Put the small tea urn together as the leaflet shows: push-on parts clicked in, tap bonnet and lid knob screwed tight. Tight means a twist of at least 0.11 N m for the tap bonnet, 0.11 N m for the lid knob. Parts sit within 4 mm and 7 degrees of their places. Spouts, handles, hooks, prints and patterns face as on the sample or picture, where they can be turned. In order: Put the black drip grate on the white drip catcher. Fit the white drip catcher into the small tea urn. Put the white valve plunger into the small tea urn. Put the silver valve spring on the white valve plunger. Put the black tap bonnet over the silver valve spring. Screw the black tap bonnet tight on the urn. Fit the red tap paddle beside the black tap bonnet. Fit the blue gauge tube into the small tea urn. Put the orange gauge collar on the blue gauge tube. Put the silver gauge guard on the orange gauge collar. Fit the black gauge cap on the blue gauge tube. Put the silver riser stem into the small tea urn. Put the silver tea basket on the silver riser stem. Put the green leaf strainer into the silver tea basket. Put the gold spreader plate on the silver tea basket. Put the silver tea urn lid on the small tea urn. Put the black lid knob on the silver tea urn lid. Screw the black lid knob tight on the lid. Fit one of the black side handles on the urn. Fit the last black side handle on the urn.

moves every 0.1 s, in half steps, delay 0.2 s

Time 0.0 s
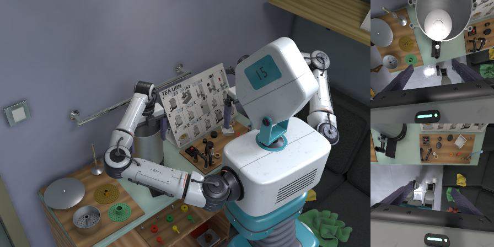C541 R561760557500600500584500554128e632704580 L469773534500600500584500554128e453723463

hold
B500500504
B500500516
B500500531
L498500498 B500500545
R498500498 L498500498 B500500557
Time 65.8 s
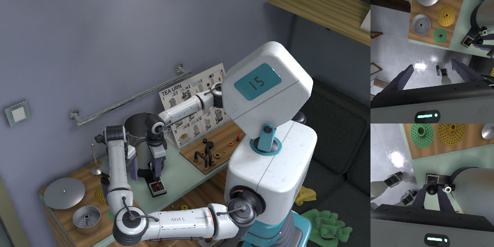C541 R476813535500600499466500594035e541737571 L451773475500600500550500586128e468722404

R500500502500592500500e498490500
R500500502500608500500
R500500502502610498500
R500500502500612500500
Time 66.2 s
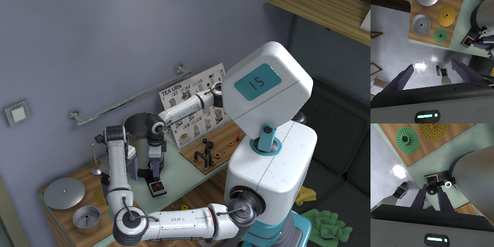C541 R476813535499600499509501600035e541737571 L451773475500600500550500586128e468723404

R500500502500612500500
R500500502500610500500
R500500502500610500500
R500500502500610500500
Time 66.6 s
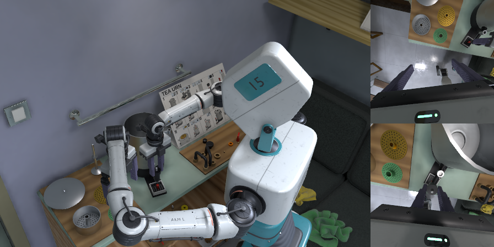C541 R476813535500600500580500560035e541736571 L451773475500600500550500586128e468723404

R500500502500610500500
R500500502500610500500
R498500502500612500500
R498500502500612500500
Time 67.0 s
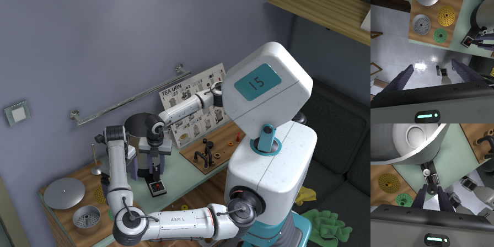C541 R476813535500600500598500481035e541736571 L451773475500600500550500586128e468723404

R498500502500610500500
R498500502500610500500
R498500502500610500500
R498500502500610502500e500490500
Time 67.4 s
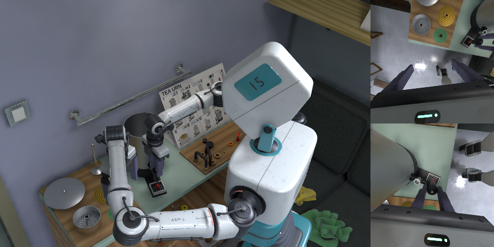C541 R476813535500600500552500414035e541736571 L451773475500600500550500586128e468723404

R498500502500612502500
R498500502500612500500
R498500502500610500500
R498500502500610502500
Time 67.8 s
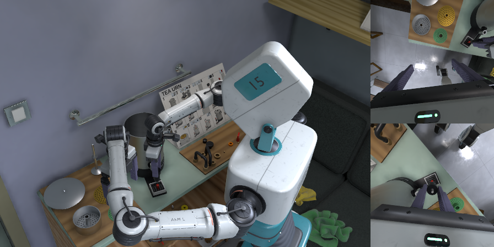C541 R476813535500600500471500404035e541734571 L451773475500600500550500586128e468722404

R498500502500610502500
R498500502500610502500
R498500502500612502500
R498500504500612502500
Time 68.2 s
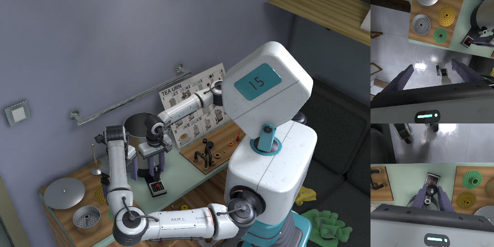C541 R476813535500600500410500457035e541734571 L451773475500600500550500586128e468722404

R498500504500610502500
R500500504500610502500e502488502
R500500504500602500510
R500500502502564500500
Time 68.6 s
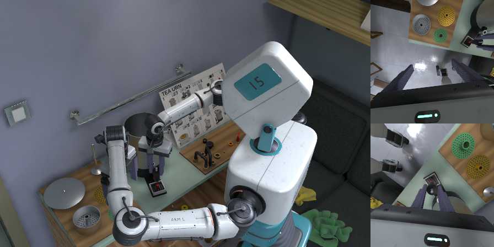C541 R476814535500600500408500538035e541733570 L451773475500600500550500586128e468722404

R500500502502524500500
hold
hold
hold
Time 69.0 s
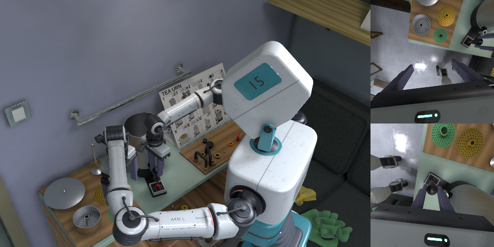C541 R476814535500600500430500571043e541732570 L451773475500600500550500586128e468722404

hold
hold
R500500500
hold
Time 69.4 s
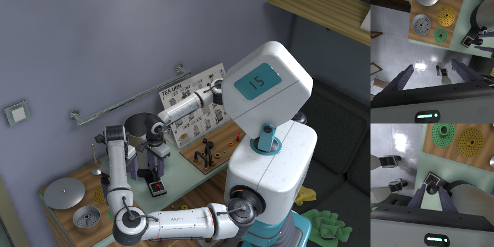C541 R476814535500600500429500571045e541732570 L451773475500600500550500586128e468722404

hold
R500500500500456500500
R500500500500410500500
R500500500500394500500
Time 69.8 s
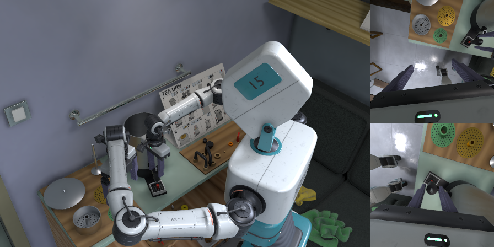C541 R476813535500600500426500568045e540732570 L451773475500600500550500586128e468722404

R500500500500394500500
R500500500500394500500
R500500500500392500500
R500500500500392500500
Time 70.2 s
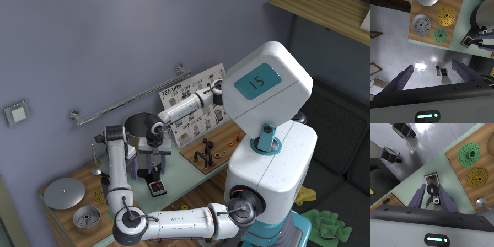C541 R476814535500600500400500495045e541733570 L451773475500600500550500586128e468722404

R500500500500394500500
R500500500500394500500
R500500500500394500500
R500500500500394500500
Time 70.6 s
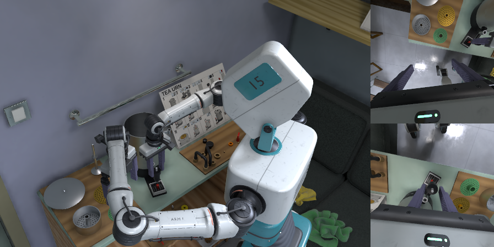C541 R476813535500600500434500424045e541734571 L451773475500600500550500586128e468722404

R500500500500394500500
R500500500500394500500
R500500500500392500500
R500500500500392500500
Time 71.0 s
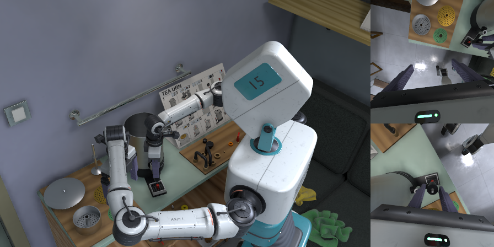C541 R476813535500600500509500400045e541735571 L451773475500600500550500586128e468722404

R500500500500394500500
R500500500500394500500
R500500500500394500500
R500500500500394500500
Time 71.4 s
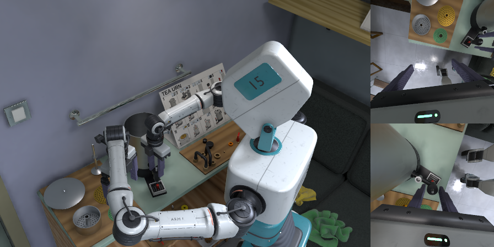C541 R476813535500600500578500438045e541736571 L451773475500600500550500586128e468722404

R500502500500400500500
R500502500500438500500
hold
R500498500500498500500
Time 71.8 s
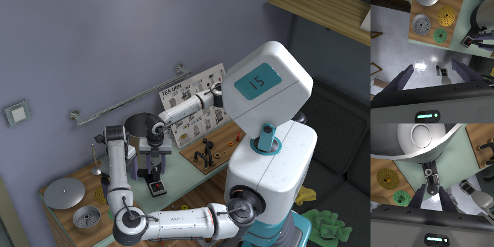C541 R476814535499600500600501507045e541736571 L451773475500600500550500586128e468722404

R500498500500500500479
hold
hold
hold
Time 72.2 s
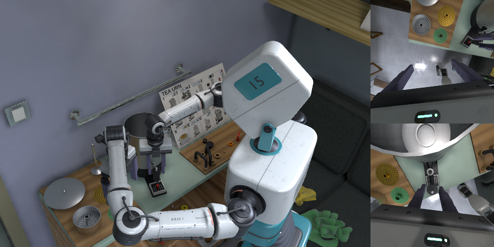C541 R476813535499600500599501511043e541737571 L451773475500600500550500586128e468722404

hold
hold
R500500502500542500500
R500502502500586500500e496494498
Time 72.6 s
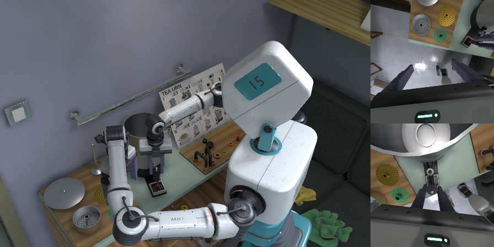C541 R476813535499600500599501511035e541736571 L451773475500600500550500586128e468722404

R500502502500600500500
R498502500500596500500
R498502502500572500500
R498500502500548500500
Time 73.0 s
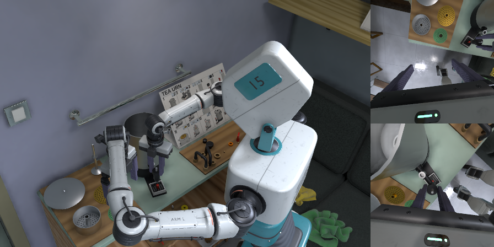C541 R476813535499600500589501454035e541736571 L451773475500600500550500586128e468722404

R498500502500536500500
R498502502498534500500
R498502502498534500500
R498502502500534500500
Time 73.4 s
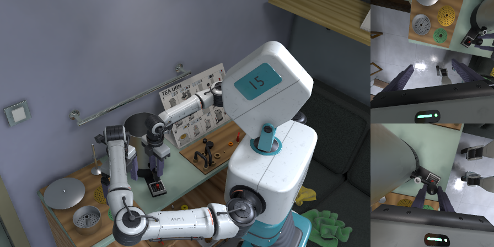C541 R476813535500600500566501425035e541735571 L451773475500600500550500586128e468722404

R500500500500496500500
hold
hold
hold
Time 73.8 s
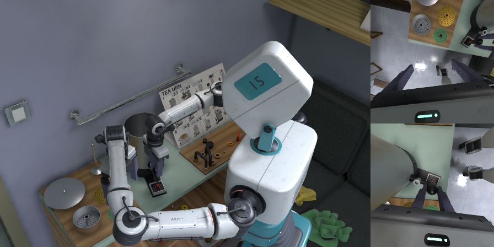C541 R476813535499600501559501419035e541735571 L451773475500600500550500586128e468722404

hold
R500500500500542500500
R500502500500588500500
R498502500498604500500
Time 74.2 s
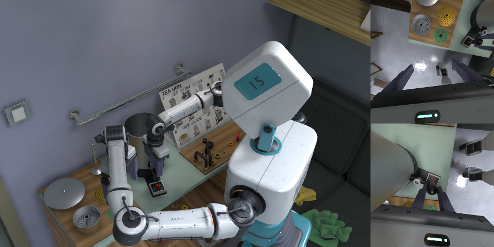C541 R476813535499600501556501417035e541735571 L451773475500600500550500586128e468722404

R498502502498604500500
R498502502500604502500
R498502502500604502500
R498502502498606502500
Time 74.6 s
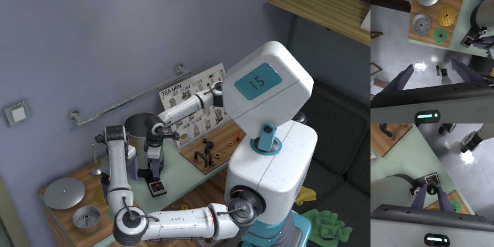C541 R476814535500600501482501402035e541735571 L451773475500600500550500586128e468722404

R498502502500606502500
R498502502500604502500
R498502502500604502500
R498502504500606502500e500492500
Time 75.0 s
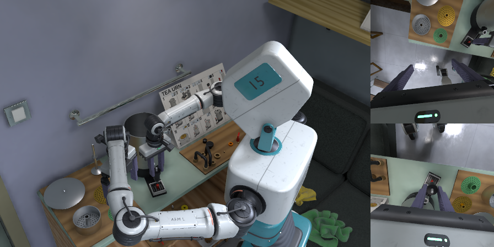C541 R476814535500600501417501444035e541735570 L451773475500600500550500586128e468722404

R500500500500496500500
hold
hold
hold
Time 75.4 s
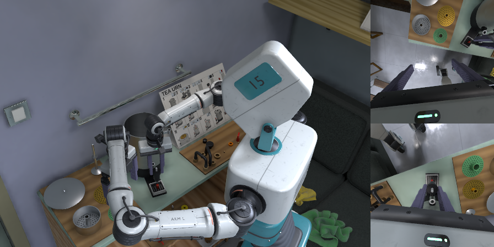C541 R476814535500600501405500469035e541734571 L451773475500600500550500586128e468722404

hold
R500500498500512498500
R500500498500526500500
R500500498500532500500
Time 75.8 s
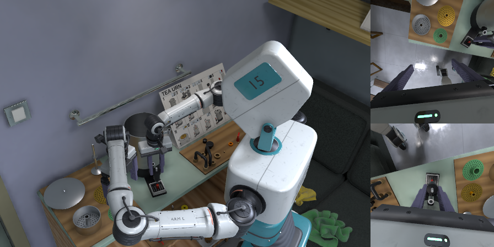C541 R476814535500600501405500469035e541734571 L451773475500600500550500586128e468722404

R500500496500532498511
R500500496500520500500
R500500496500508500500
hold
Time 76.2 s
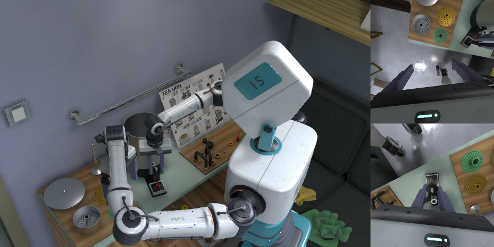C541 R476814535500600501401500490035e541734570 L451773475500600500550500586128e468722404

hold
hold
R500500502
hold
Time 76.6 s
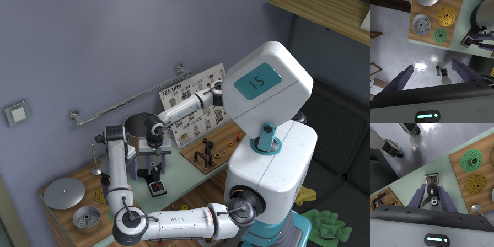C541 R476814535500600501400500491046e540734570 L451773475500600500550500586128e468722404

hold
R500484500
R500462500
R502434502500502500500
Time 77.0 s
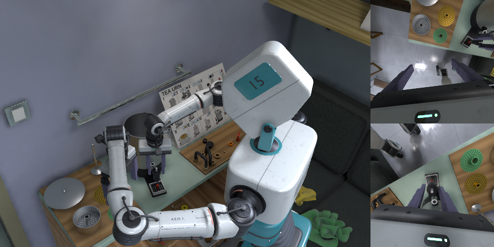C541 R476813535500600501400500491046e540734570 L451773475500600500550500586128e468722404

R509418509500504500500
R531426526500508500500
R555450545498510500500
R575484565498510498500
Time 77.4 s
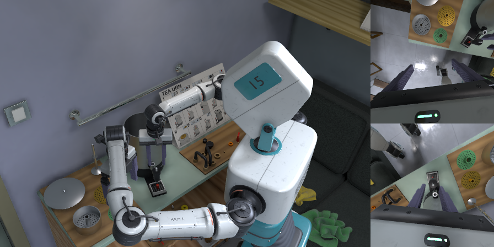C541 R477799536500600501400500494046e542728572 L451773475500600500550500586128e468722404

R588510575500510498500
R594524577500510498500
R594526577500510498478
R594528577500508498500
